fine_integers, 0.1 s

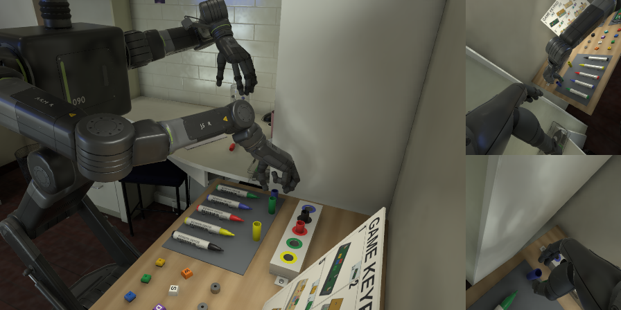R 541 145 58, 1 1 -100, 92 40 1, 37, tips 15 21 125, 23 71 126, 6 73 125, -10 40 66, -21 39 60. L 336 274 266, 0 -1 -100, -91 42 -1, 96, tips 15 12 123, 21 -106 124, 4 -106 125, -13 -107 122, -28 -104 102. Base. Camera 778 -550 513, -42 79 -45, 88 47 1
54060,14461,5760,17215,26186,199,3662,1495,2056,12452,2334,7129,12568,636,7308,12500,-981,4049,6594,-2099,3934,5953,33639,27405,26570,16902,-26468,112,9600,1506,1200,12308,2108,-10565,12424,399,-10619,12530,-1252,-10690,12154,-2812,-10437,10222,0,0,0

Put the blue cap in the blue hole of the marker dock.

54072,14557,4370,17212,26183,208,2838,1495,2500,12452,2334,6537,12569,636,6924,12500,-983,4049,6593,-2162,3941,5913,33645,27406,26566,16905,-26469,109,9600,1506,1200,12308,2108,-10565,12424,399,-10619,12530,-1252,-10690,12154,-2812,-10437,10222,-2,4,-1
